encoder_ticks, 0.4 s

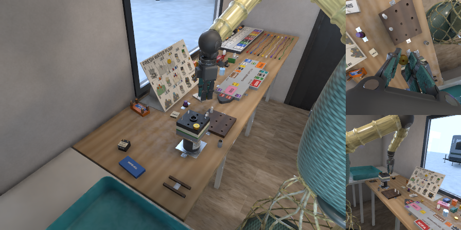R joints 122 27 53 120 -73 -60 -154, 593 -26 225, -1 -1 -100, -81 59 0, 22. Torso joints 712. Base. Camera 193 676 744, 50 -60 -63, -77 -64 0
3433,2351,2656,3419,1218,1366,295,22,712,0,0,2048

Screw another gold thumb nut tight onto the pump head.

3403,2270,2701,3358,1232,1361,219,12,712,0,0,2048
